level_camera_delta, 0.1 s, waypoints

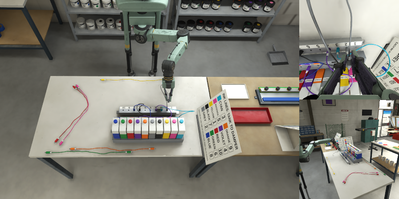R 169 1302 781, 7 87 -48, 100 -8 -1, 12. Base. Camera 1434, 2 86 51, 100 -3 0

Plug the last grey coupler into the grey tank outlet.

R475485499489545474488 B500500500
